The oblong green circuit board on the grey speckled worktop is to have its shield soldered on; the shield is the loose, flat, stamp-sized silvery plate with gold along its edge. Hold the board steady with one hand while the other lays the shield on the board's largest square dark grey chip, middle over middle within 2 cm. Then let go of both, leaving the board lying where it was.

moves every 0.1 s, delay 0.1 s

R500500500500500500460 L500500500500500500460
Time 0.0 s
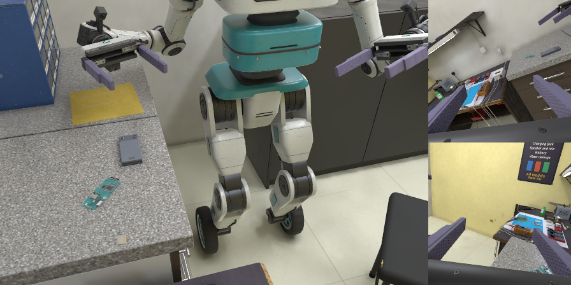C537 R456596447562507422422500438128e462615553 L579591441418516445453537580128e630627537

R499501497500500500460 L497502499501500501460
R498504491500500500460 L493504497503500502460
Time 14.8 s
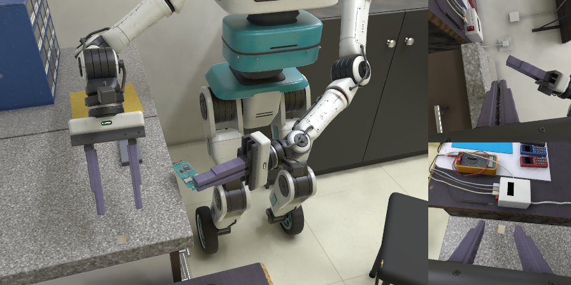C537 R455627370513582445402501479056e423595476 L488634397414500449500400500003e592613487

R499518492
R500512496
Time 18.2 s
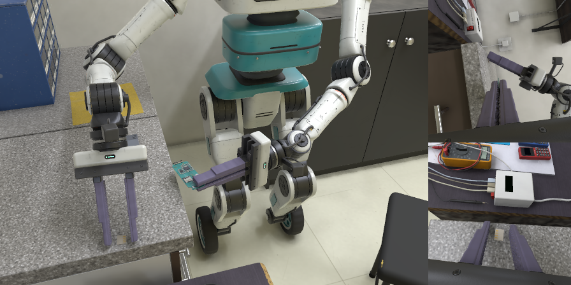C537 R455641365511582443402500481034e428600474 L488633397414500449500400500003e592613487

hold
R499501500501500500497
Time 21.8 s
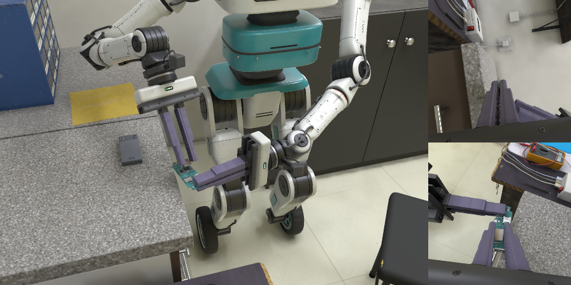C537 R484628408529582451414500449016e420600495 L488633397414500449500400500003e592613487

R500502500
R500504499
R500505499
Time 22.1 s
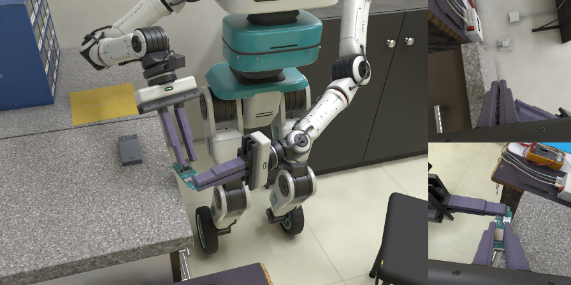C537 R484628408529582451414500449016e420600495 L488633397414500449500400500003e592613487

R500505500
R500505500
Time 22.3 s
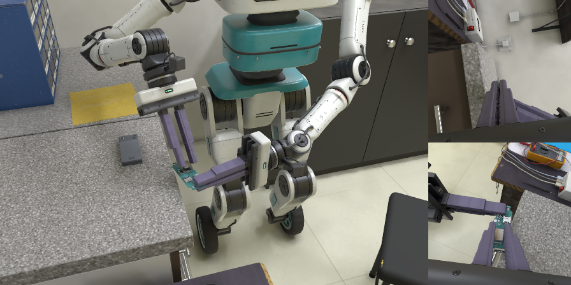C537 R484630408529582451414500449016e420601496 L488634397414500449500400500003e592613487

R500505500
R500504500
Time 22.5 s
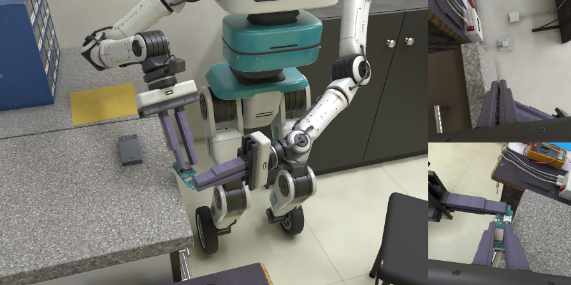C537 R484631408529582451414500449016e420601496 L488633397414500449500400500003e592613487

R500503500
R500502500
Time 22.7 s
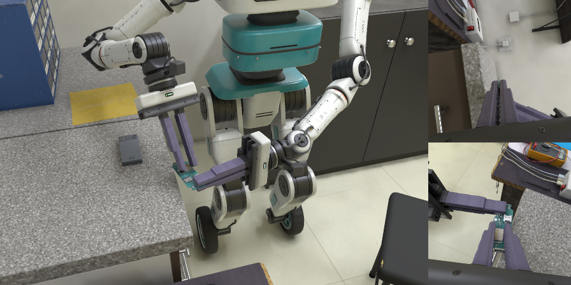C537 R484631408529582451414500449016e421601496 L488633397414500449500400500003e592613487

hold
hold
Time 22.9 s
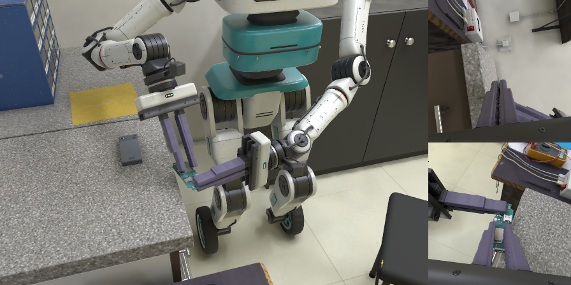C537 R484632407529582451414500449016e421601496 L488634397414500449500400500003e592613487

R500501500500500500540
R500501500500500500540
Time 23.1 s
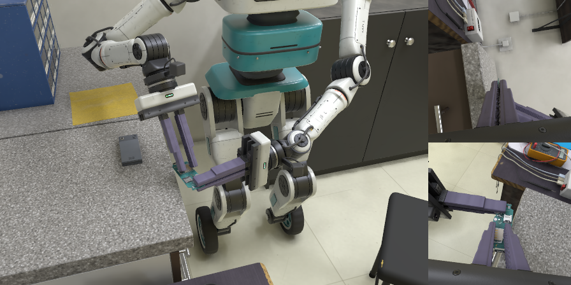C537 R484632407529582451414500449016e421601497 L488634397414500449500400500003e592613487

R500500500500500500540
R500500500500500500540
